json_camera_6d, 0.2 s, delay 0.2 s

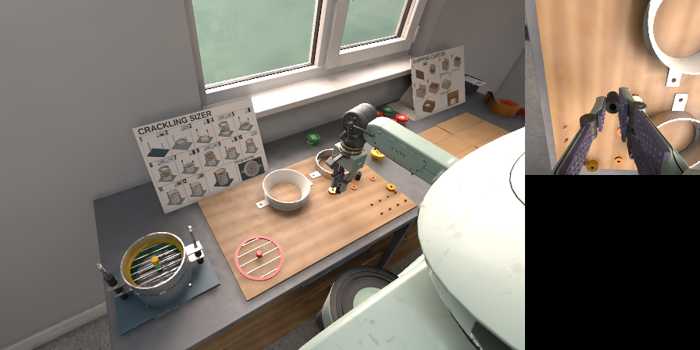R 255 30 873, 0 72 69, -53 -59 61, 17. Base. Camera 736, 0 -73 -69
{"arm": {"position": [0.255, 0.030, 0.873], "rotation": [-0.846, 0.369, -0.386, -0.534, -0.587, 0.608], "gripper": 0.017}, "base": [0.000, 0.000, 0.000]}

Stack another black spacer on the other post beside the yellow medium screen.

{"arm": {"position": [0.162, 0.040, 0.818], "rotation": [-0.845, 0.362, -0.393, -0.534, -0.585, 0.610], "gripper": 0.010}, "base": [0.000, 0.000, 0.000]}
